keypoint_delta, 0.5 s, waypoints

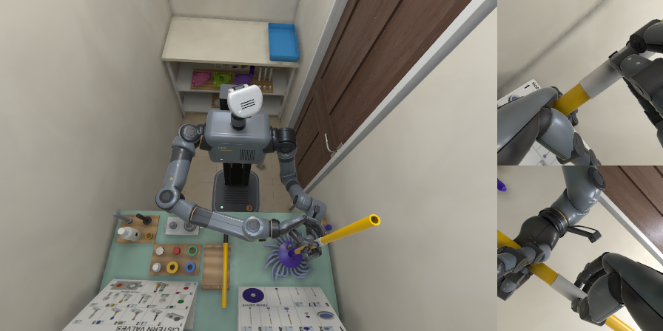R 278 731 83, 78 -6 -62, 62 -2 78, 16, tips 16 35 122, 25 67 124, 6 68 123, -14 66 121. L 237 836 32, -83 0 -56, -56 1 83, 27, tips 17 2 125, 25 -42 65, 6 -40 65, -13 -41 62. Base. Camera 2051, 6 90 44, 100 -6 0

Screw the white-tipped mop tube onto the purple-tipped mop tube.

R500498502508499512490500488t510546469i498473489m500485495r501491497 L500500501504500495499500503t501500500i500500500m500500500r500498498 B500500500
